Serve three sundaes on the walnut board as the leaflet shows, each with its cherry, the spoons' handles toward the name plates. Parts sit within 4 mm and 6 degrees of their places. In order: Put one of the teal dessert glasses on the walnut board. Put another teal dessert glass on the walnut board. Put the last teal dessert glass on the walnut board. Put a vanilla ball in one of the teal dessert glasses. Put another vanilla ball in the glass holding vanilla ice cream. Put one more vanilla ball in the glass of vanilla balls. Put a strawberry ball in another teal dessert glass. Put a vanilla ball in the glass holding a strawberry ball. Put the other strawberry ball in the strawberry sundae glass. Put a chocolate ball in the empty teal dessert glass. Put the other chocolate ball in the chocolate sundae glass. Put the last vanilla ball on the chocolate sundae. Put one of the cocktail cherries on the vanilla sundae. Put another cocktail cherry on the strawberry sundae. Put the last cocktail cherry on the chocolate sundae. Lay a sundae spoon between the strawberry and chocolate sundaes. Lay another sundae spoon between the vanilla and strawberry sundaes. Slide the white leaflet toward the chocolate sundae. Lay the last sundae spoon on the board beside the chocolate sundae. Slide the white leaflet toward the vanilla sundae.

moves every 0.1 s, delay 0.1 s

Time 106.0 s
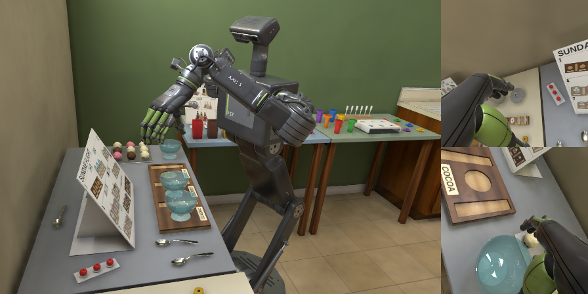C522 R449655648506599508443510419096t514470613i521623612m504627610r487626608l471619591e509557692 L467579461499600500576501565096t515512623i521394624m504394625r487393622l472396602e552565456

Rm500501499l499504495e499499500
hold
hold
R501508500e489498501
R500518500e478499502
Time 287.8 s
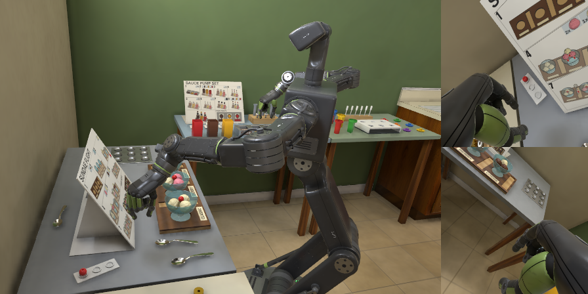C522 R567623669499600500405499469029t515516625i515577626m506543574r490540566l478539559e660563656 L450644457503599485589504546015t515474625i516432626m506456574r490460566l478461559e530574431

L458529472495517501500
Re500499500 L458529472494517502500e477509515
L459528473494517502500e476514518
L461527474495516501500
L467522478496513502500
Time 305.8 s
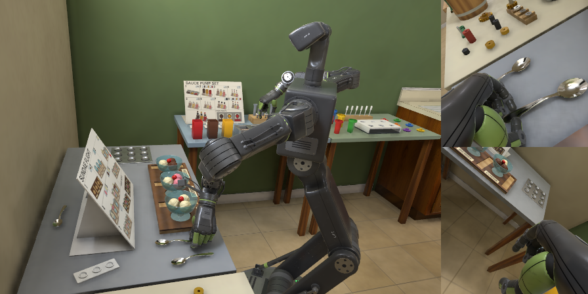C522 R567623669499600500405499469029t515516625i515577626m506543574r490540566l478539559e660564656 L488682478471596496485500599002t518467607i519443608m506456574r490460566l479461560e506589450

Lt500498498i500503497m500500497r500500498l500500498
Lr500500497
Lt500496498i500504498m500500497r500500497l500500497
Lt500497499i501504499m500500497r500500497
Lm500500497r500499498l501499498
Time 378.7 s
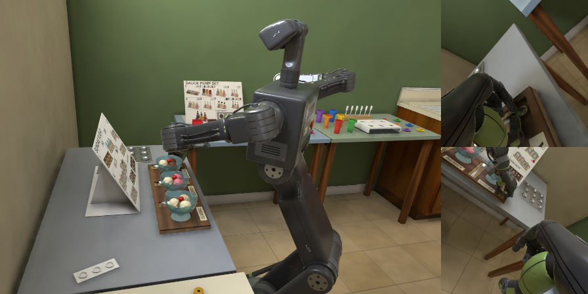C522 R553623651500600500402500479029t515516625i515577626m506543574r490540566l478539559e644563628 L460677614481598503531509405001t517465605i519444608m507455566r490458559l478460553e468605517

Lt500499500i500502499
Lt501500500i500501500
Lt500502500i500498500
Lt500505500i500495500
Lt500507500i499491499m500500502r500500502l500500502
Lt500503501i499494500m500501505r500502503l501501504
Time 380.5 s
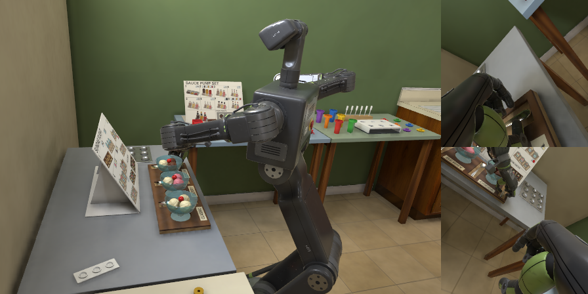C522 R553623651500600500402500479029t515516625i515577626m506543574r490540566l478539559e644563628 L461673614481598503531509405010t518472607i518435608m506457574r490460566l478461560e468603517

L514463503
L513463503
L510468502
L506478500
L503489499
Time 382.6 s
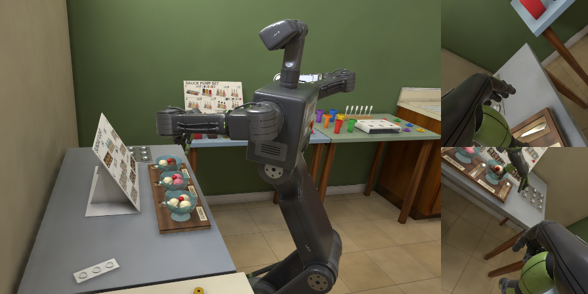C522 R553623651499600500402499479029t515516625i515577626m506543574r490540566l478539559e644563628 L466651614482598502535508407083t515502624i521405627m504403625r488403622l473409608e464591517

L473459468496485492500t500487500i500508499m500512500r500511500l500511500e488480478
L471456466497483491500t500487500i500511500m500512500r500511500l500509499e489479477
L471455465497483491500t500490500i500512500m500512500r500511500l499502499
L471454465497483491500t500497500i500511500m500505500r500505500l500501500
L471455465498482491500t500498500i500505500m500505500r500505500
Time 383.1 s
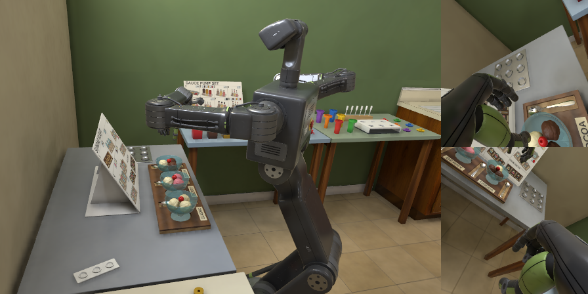C522 R553623651500600500402500479029t515516625i515577626m506543574r490540566l478539559e644563628 L452629597498600494561496421048t515484624i521420625m504422625r488420622l472422609e458579505

L470456465499482491500i500501500m500501500r500504500
L469458463499482491500t500494500i500502500m500503500
L468460461499482490500t500498500m500501500
L467463459500481490500t500494499i500505499m500503499
L465468457501480491500t500501500i501500500m500501500
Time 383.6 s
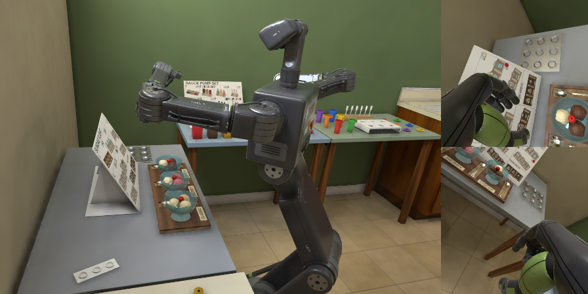C522 R553623651499600500402499479029t515516625i515577626m506543574r490540566l478539559e644563628 L436607577518598495582482445040t515480624i521426625m504425625r488424622l473422609e455568491

L464473455502480491500i500499500m500500501
L462478453503480491500m500499500
L461484452503480491500i500499500m500499500
L460490450503480491500t500501500
L461496450504481492500
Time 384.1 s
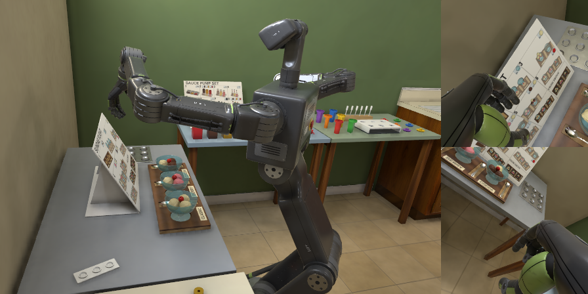C522 R553623651499600500402499479029t515516625i515577626m506543574r490540566l478539559e644563628 L417595553534594510592469477041t515481624i521425625m504425625r488424622l473422609e456564477

L461501449505481492500
L462506449505479492500
L465515453505478493500
L469522459506479493500
L479527471505482495500
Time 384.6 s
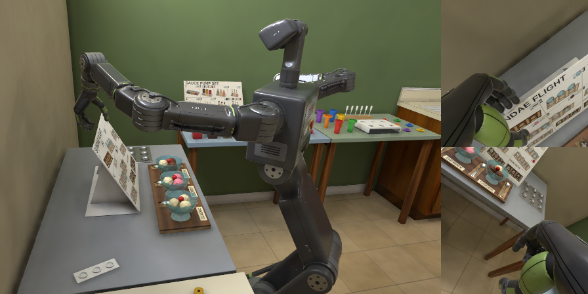C522 R553623651499600500402499479029t515516625i515577626m506543574r490540566l478539559e644563628 L397599528539586533589456509042t515481624i521425625m504425625r488424622l473422609e457567467

L490528483504486497500
L497518494502493499500
L500505498
L501499500500500500500
hold
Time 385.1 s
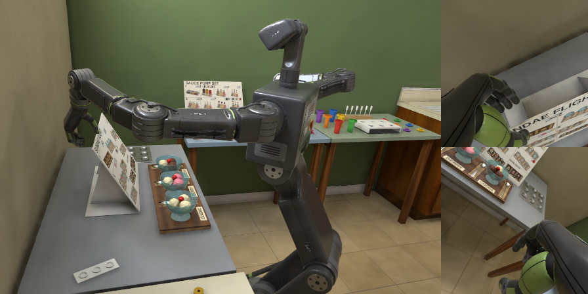C522 R553623650500600500402500479029t515516625i515577626m506543574r490540566l478539559e644563628 L393608523537582544585451521042t515481624i521425625m504425625r488424622l473422609e458572463

hold
hold
hold
L509510501
L516521502500499500500
L515523501
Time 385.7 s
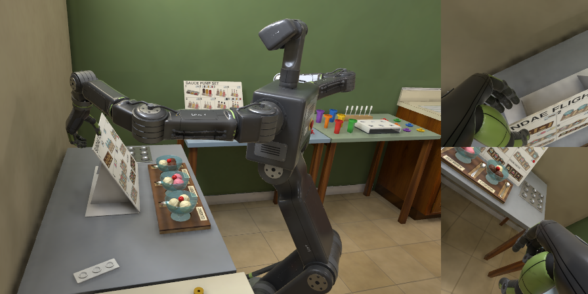C522 R553623651500600500402500479029t515516625i515577626m506543574r490540566l478539559e644563628 L395612523537582544585451521042t515481624i521425625m504425625r488424622l473422609e458573461

L511517501
L506509500
hold
hold
hold
Lt500495500i500505500m500505500r500506500l500505500
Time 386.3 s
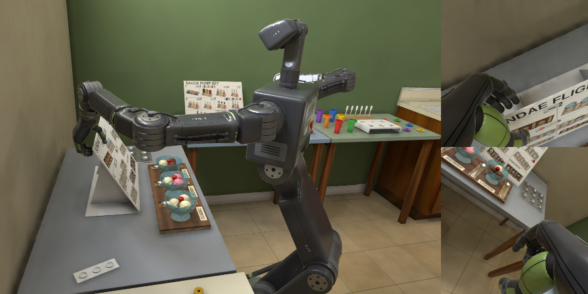C522 R553623651500600500402500479029t515516625i515577626m506543574r490540566l478539559e644563628 L398618524536582544584451521042t515481624i521425625m504425625r488424622l473422609e460577457

hold
Lt500495500i500505500m500505500r500506500l500505500
Lt500496500i500504500m500505500r500506500l500505500
Lt500496500i500504500m500505500r500506500l500505500
Lt500496500i500504500m500505500r500506500l500505500
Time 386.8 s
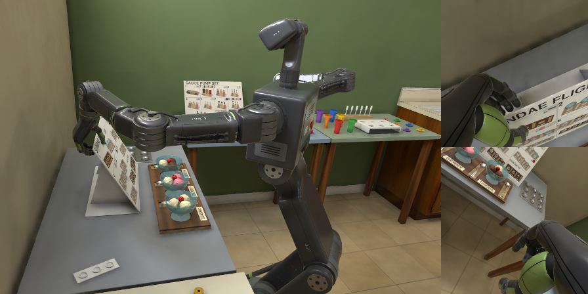C522 R553623651500600500402500479029t515516625i515577626m506543574r490540566l478539559e644563628 L398618524537582544584451521029t515475624i521432625m504432625r488433622l473430609e460577457

Lt500496500i500505500m500505500r500506500l500505500
Lt500495500i500505500m500505500r500506500l500505500
Lt500495500i500505500m500505500r500506500l500505500
Lt500495500i500505500m500505500r500506499l500505500
Lt500495500i500505500m500505500r500506499l500505500
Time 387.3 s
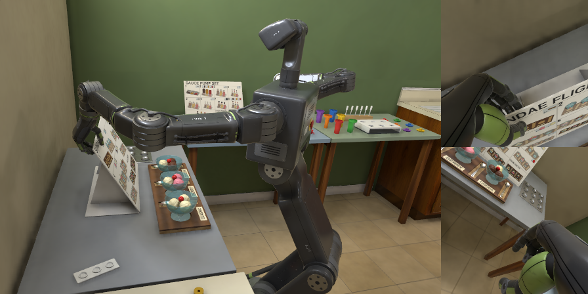C522 R553623651500600500402500479029t515516625i515577626m506543574r490540566l478539559e644563628 L398618524537582544584451521014t515468625i521439625m504440625r488443622l472438609e460577457

Lt499495500i500505500m500505500r500506500l500505500
Lt499495500i500505500m500505500r500502500l500505500
Lt500495500i500505500m500505500r500499500l500505500
Li500505500m500505500l500504500
Lt501491496i500504498m500502498r500502499l500504500
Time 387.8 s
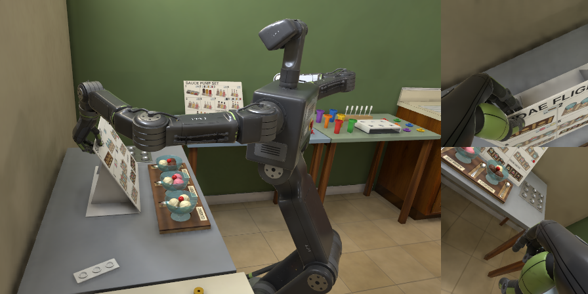C522 R553623650500600500402500479029t515516625i515577626m506543574r490540566l478539559e644563628 L398618524537582544584451521001t515462625i521446626m504447626r488446622l472446609e460577457

Lt502482493i499508496m500504497
L501500500t503475488i499511494m500506496r500503499
Lr501503499l501502499
L501499499i499511495m501507497
L501499499500500500500t503477490
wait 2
L502499488
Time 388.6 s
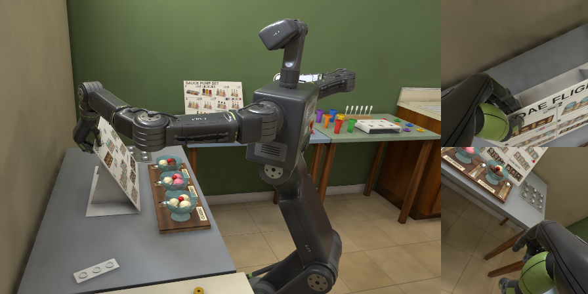C522 R553623650500600500402500479029t515516625i515577626m506543574r490540566l478539559e644563628 L399618524537582544585451521000t515460624i521448625m504447625r488447621l472448609e460577457

L503499477
L504499467
L505499462
L506499460
L506499461
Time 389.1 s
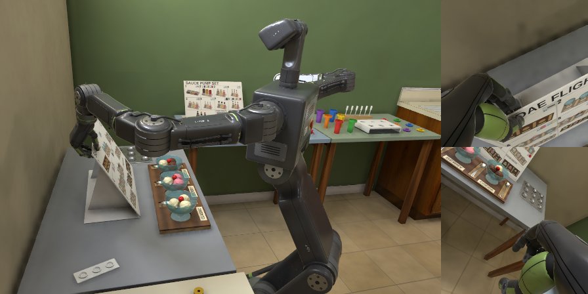C522 R553623651500600500402499479029t515516625i515577626m506543574r490540566l478539559e644563628 L400618512536582544585451521000t516460624i521447625m504448625r488448621l473449609e464577448

L505499461
L505499461
L506499461
L506499462
L506499462
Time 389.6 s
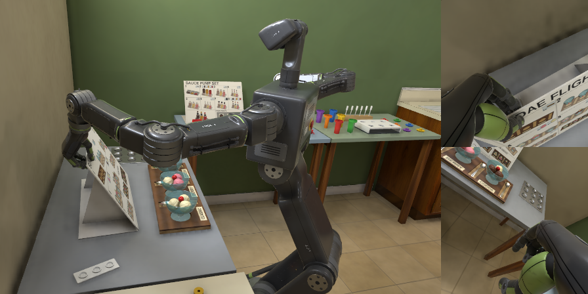C522 R553623650500600500402500479029t515516625i515577626m506543574r490540566l478539559e644563628 L403618492536582544585451521000t516460624i521447625m504448625r488448621l473450609e472578436

L505499463
L505499467
L504499473
L502499484t501478490m500507496r500502499
hold
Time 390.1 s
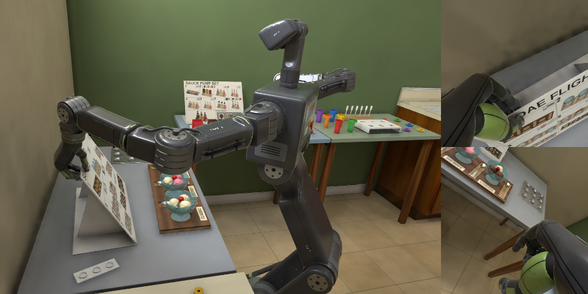C522 R553623650499600500402500479029t515516625i515577626m506543574r490540566l478539559e644563628 L406618474537582544585451521000t516460624i521447625m504448625r488448621l473450609e479577427

hold
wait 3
L500499502
hold
hold
hold
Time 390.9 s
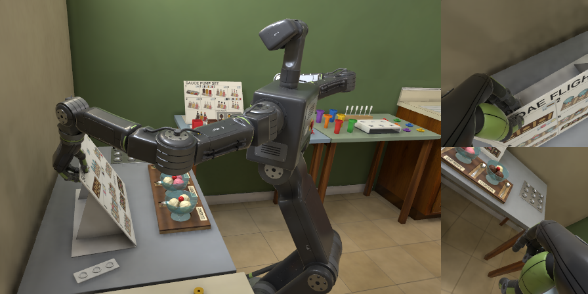C522 R553623650499600500402500479029t515516625i515577626m506543574r490540566l478539559e644563628 L406618473537582544584451521000t515460624i521447625m504448625r488449621l473450609e479577427

Lt500489496i499506498m501504498r500501500
Lt500501500i500501500m500501500r500501500
Lt500502500i500498500m500498500r500498500l500498500
Lt500504500i500496500m500496500r500495500l500495500
Lt500509500i500489500m500486501r500492499l499486501
Lt500517500i500484500m500486500r500483500l499481501
Lt500512500m500487500l500487501
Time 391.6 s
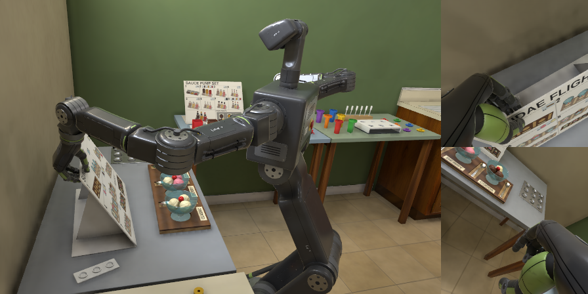C522 R553623650500600500402500479029t515516625i515577626m506543574r490540566l478539559e644563628 L406618473537582544584451521009t515465624i521442625m504442625r488444621l473444609e479577427

Lt500507500i500493500r500489501l501491500
Ll500495499
hold
hold
hold
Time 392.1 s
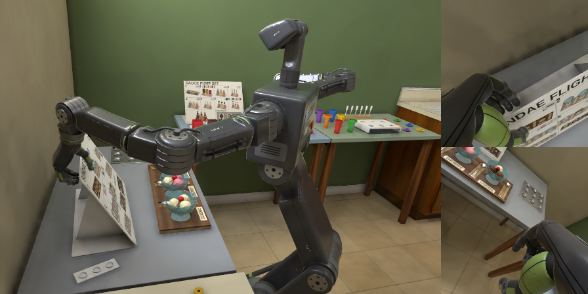C522 R553623650500600500402500479029t515516625i515577626m506543574r490540566l478539559e644563628 L406618473537582544584451521034t515478624i521429625m504429625r488428622l472427609e479577427

hold
hold
hold
L501499499
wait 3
L497493500t500512500i500488500m500488500r500488500l500488500
L493486498t500519500i500480500m500481500r500481500l501483500
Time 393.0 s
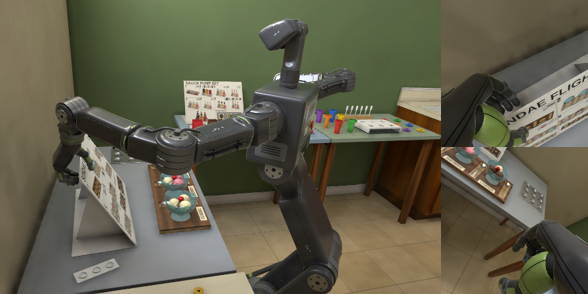C522 R553623650500600500402500479029t515516625i515577626m506543574r490540566l478539559e644563628 L406618472537582544584451521034t515478624i521429625m504429625r488428622l472426609e479577427

L490477493498501501500t500517500i500483500m500483500r500485500
L489472487496502504500r500491500
L493472475492504509500l500497499
L501474465487506513500
L514474466485506515500
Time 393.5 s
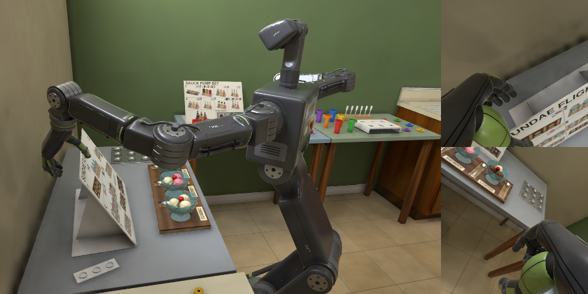C522 R553623650500600500402500479029t515516625i515577626m506543574r490540566l478539559e644563628 L401607466533587538588458521072t515497624i521410625m504410626r488409622l473409608e477574429

L527474476484506516500
L536476490484505516500
L539479503485504515500
L535484511488503512500
L527489512491502508500
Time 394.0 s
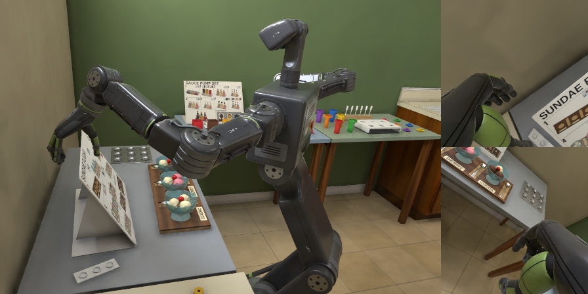C522 R554623650499600500402500479029t515516625i515577626m506543574r490540566l478539559e644563628 L414595455507599508598491520073t515497624i521410625m504409626r488409622l473407608e493573416

L514495508495501504500
hold
hold
L499500500
hold
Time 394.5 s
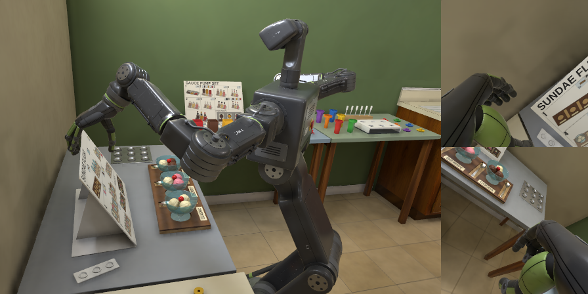C522 R554623650499600500402500479029t515516625i515577626m506543574r490540566l478539559e644563628 L421592458499600499598501519073t515497624i521410625m504409626r488409622l473407608e497573414

hold
L500499501
hold
hold
hold
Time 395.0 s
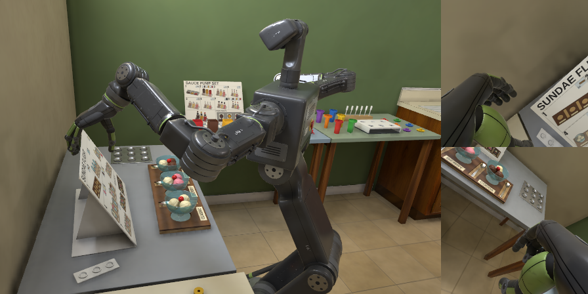C522 R554623650499600500402499479029t515516625i515577626m506543574r490540566l478539559e644563628 L421592458500600499598501519073t515497624i521410625m504409626r488409622l473407608e497573414

hold
hold
L500499501
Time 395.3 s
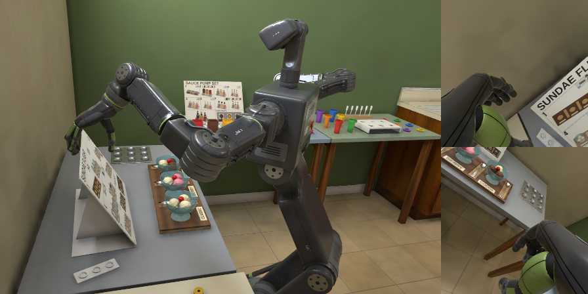C522 R554623650499600500402499479029t515516625i515577626m506543574r490540566l478539559e644563628 L421592458500600499598501519073t515497624i521410625m504409626r488409622l473407608e497573414

done
